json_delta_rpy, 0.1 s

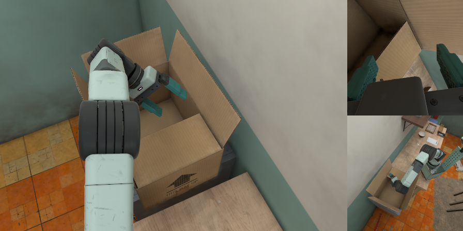R 555 78 1166, 9 -72 -69, 34 -63 70, 94. Camera 107 -134 1910, 47 21 -85, 36 -93 -3

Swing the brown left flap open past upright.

{}
